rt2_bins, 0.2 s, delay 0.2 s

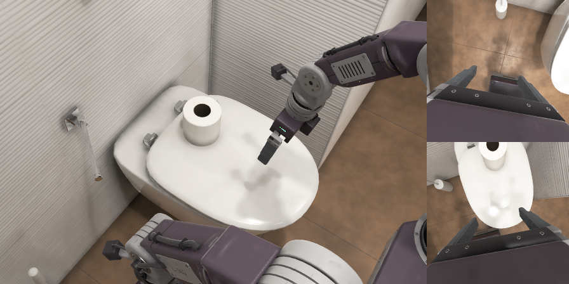R 448 -268 217, 18 -3 -98, -6 -100 2, 110. L 444 165 210, 1 3 -100, -2 -100 -3, 110. Camera 262 333 1075, 29 -49 -82, -83 -56 4

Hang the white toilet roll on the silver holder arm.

0 164 120 105 125 95 120 0 129 142 130 133 127 126 0
